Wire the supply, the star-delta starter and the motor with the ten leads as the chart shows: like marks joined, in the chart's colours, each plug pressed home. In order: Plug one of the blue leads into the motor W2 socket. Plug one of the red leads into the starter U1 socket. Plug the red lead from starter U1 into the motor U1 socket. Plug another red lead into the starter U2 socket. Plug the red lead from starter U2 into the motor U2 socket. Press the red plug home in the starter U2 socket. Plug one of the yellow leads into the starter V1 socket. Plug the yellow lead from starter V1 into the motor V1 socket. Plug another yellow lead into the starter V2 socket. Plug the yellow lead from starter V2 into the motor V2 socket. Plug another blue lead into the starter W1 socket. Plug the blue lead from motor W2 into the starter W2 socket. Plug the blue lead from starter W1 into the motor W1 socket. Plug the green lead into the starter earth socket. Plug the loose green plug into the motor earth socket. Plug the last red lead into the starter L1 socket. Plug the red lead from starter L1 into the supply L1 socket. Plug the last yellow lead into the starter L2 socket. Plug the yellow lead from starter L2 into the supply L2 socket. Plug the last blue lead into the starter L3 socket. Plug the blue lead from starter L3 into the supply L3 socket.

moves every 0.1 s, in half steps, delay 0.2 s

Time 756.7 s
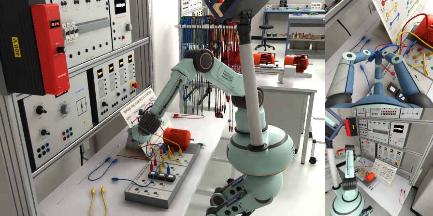C521 R472671596465555576589546507005t500480646i504501647m494502647e540581597

R588496486547448489500
R583492495547446489500
R579494503547446489500
R572516505550448488500t500512495i482491488m518491488
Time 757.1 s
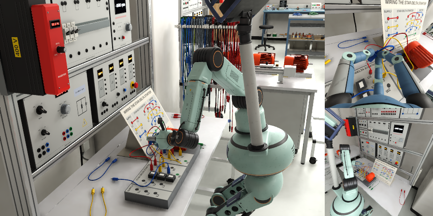C521 R490670592437531571578527557005t500480646i504501647m494502647e550577590

R565542500550448486500t500513494i480490486m520490486
R561558497547450483500t500512495i482491488m519491488
R557566498542454483500m518491488
R539580503526472491500
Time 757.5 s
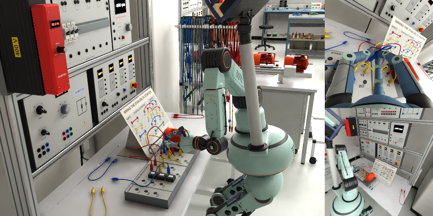C521 R503673592416516552552498585005t500479646i505501647m494502647e554580583

R516590509
R492570512
R480540513i481491487m520490487
R483518508i482491488m519491488
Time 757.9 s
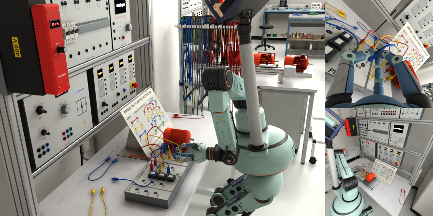C521 R511692593407513535531476592005t500479646i505501647m494502647e550601570

hold
hold
R500500500
hold
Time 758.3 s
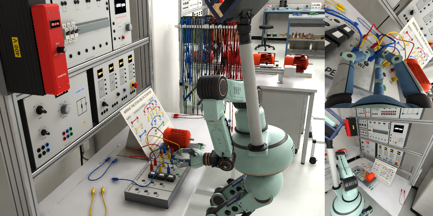C521 R509696594407513535531477592005t500479646i505501647m494502647e548603570

hold
R496504505
R495508511
R495508511
R496508507
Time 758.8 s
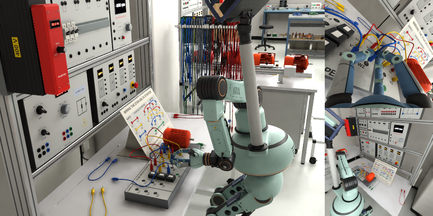C521 R508696595407513535531477592005t500479646i505501647m494502647e547603571

R497506503
R497504503
R499504502
R502504501
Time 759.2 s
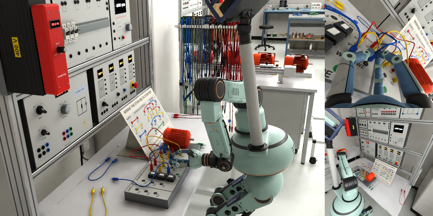C521 R507698596407513535531477592005t500479646i505501647m494502647e545605571

hold
R500502500
hold
R500500500
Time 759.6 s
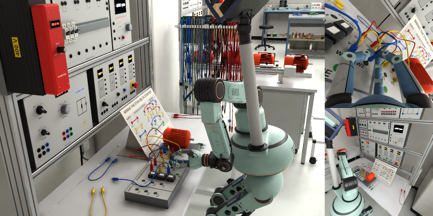C521 R507699596407513535531477592005t500479646i505501647m494502647e545606571

hold
R500502500
R500504500
R502504499
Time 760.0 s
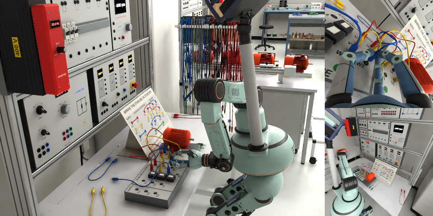C521 R507699596407513535531477592005t500479646i505501647m494502647e545606571

R505502497
R507504498t500513494i481491486m520490486
R507508498t500515493i479489484m522489484
R507506498t500517492i477488482m524487482
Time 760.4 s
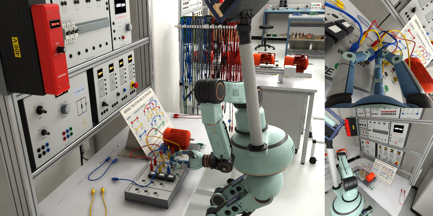C521 R508699596407513535531477592005t500479646i505501647m494502647e546607570

R504504499501500498500i476488481m524487481
R502504501498500491500
R500504500496500486500
R500504500495500488500
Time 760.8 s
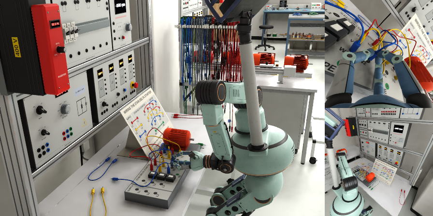C521 R509700595407514535531477592005t500480646i505501647m495502647e546608569

hold
hold
hold
hold
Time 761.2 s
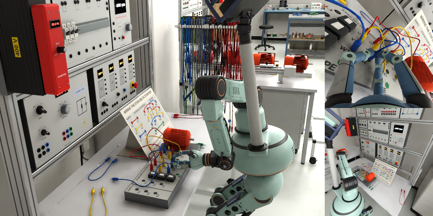C521 R509701595408521534530477593005t500479646i505501647m495502647e546603571

R499500502t500525486i467483470m532483470
R499500504t500529483i464481464m536480464
R499502504t500529482i464481463m536480463
R499506502i464481463
R499508502498500493500
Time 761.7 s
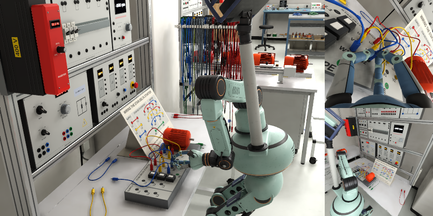C521 R509700596408521534530477593004t500480646i504500646m495502647e546603572

R499510502496500486500
R499514502497500489500m536480463
R499518502
hold
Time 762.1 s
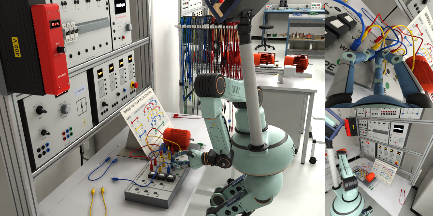C521 R508702596410526534528477593004t500481645i504501647m495502647e546601573

hold
hold
R500504500
R500500500
hold
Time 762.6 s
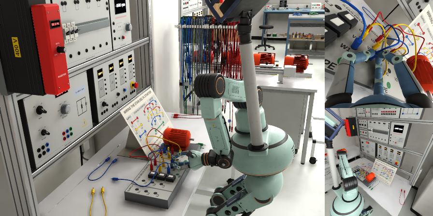C521 R508703596410526534528478593004t500481645i505501647m495502647e545602573

hold
Rt500511494i478488482m523488481
Rt500486499i503503500m497503500
Rt500488497
Rt500489496
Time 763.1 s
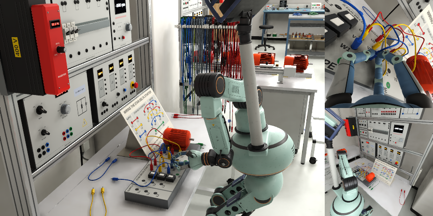C521 R508703596410527534528477593004t500481645i504501647m495502647e546601573

Rt500490500
Rt500496503
Rt500499504
Rt500502503
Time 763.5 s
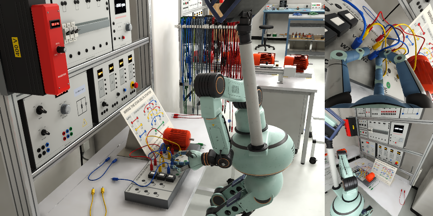C521 R508703596410527534528477593017t500467642i507504647m493505647e546601573

hold
hold
hold
R509492498
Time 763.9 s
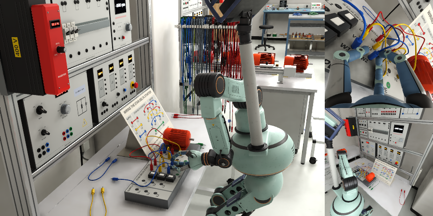C521 R508703596410527534528477593018t500466646i508504647m493505647e546601573

R520484497
R527470493
R526460489
R507450490
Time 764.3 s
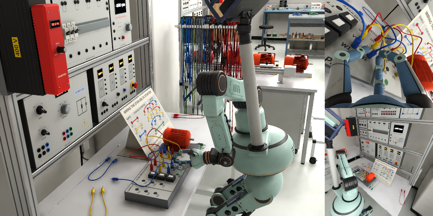C521 R511700596410527534528477593019t500466646i508504647m492505647e548599573

R483442495
R461424497493504502500
R451410498486510506500
R451412498468522516500
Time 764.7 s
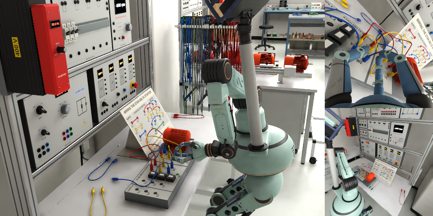C521 R511688594410528534528478593019t500466646i507504647m492505647e553588576

R453420496451532523500
R454428495444536527500
R453430496442538527500
R451434498442540527500
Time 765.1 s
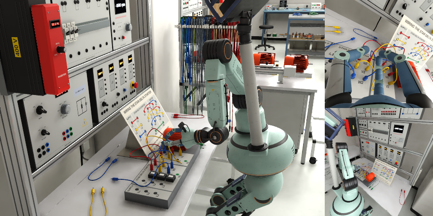C521 R500670593414528542546508588019t500466646i507504647m492505647e555571592

R446438499444540527500
R438446498446542526500
R432454498447544524500
R427464501449544524500
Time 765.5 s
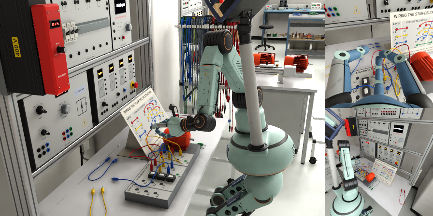C521 R487654593425535556564557551019t500466646i507504647m492505647e557563605

R422472502449544524500
R418482503449546524500
R415490504449546523500
R413500505449546523500
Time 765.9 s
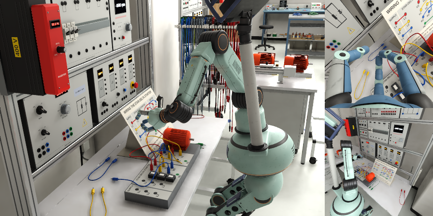C521 R473649593437546563563577507019t500466646i507504647m492505647e553564607

R413508505450546521500
R412522503448548520500
R413538499447548518500
R425564492448548514500
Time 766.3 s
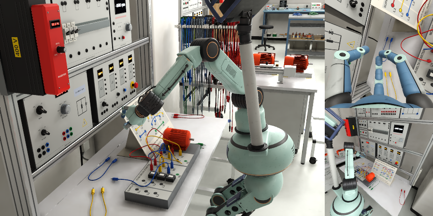C521 R454650594453562563544578456019t500466646i507504647m492505647e544572607

R443584487448548507500
R463602483446548500500
R479612479445548494500
R490614478447548490500
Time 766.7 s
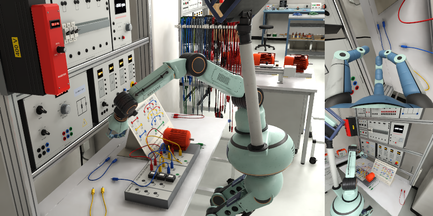C521 R439669591472585546510550414019t500466646i507504647m492505647e527591606

R494616477447550488500
R496612480448550486500
R497608482450546485500
R497584489466532488500
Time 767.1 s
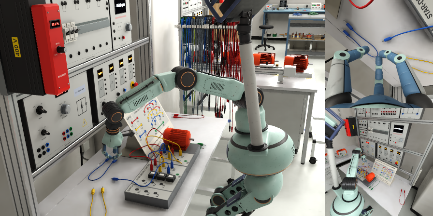C521 R438694585493598516477514404019t500466646i507504647m492505647e518607609

R500554494483514493500
R504528495492504498500
R502512499
hold
